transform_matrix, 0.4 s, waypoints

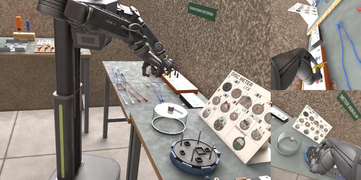R 396 -342 352, 0 0 -100, 98 17 0, 12, tips 14 22 91, 14 57 92, 5 37 62, -8 34 55, -18 33 50. L 452 436 97, 15 15 -98, -76 65 -2, 3, tips 16 -26 91, 16 -44 93, 6 -38 53, -9 -36 47, -18 -35 43. Base. Camera 454 -1341 731, -11 91 -40, 98 16 8
right matrix: -0.174 0.985 0.004 0.396 0.985 0.174 0.000 -0.342 0.000 0.004 -1.000 0.352; gripper: 0.012; thumb: 0.014 0.022 0.091; index: 0.014 0.057 0.092; middle: 0.005 0.037 0.062; ring: -0.008 0.034 0.055; little: -0.018 0.033 0.050
left matrix: -0.634 -0.758 0.152 0.452 -0.744 0.652 0.150 0.436 -0.212 -0.018 -0.977 0.097; gripper: 0.003; thumb: 0.016 -0.026 0.091; index: 0.016 -0.044 0.093; middle: 0.006 -0.038 0.053; ring: -0.009 -0.036 0.047; little: -0.018 -0.035 0.043
base: 0.000 0.000 0.000

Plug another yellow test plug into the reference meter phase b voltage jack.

right matrix: -0.174 0.985 0.004 0.396 0.985 0.174 0.001 -0.342 0.000 0.004 -1.000 0.352; thumb: 0.014 0.021 0.091; index: 0.015 0.057 0.092; ring: -0.008 0.033 0.055
left matrix: -0.728 -0.579 0.367 0.475 -0.531 0.815 0.232 0.439 -0.433 -0.026 -0.901 0.109; gripper: 0.000; thumb: 0.016 -0.036 0.086; index: 0.018 -0.035 0.087; ring: -0.009 -0.036 0.046
